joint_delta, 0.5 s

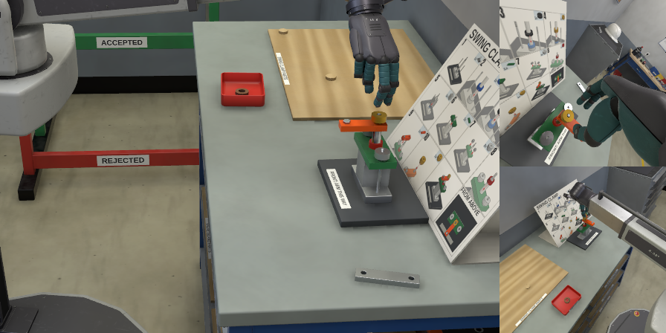R joints -2 98 168 -36 -87 73, 738 -78 1070, 0 0 -100, 29 -96 0, 36, tips 10 22 121, 25 72 122, 6 74 123, -8 28 69, -17 30 60. Torso joints 686. Camera 589 -1377 1661, -5 86 -50, 100 7 3

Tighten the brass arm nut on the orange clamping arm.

R498583406529492366504t506498500i499504500m500502500r499502508l500503510
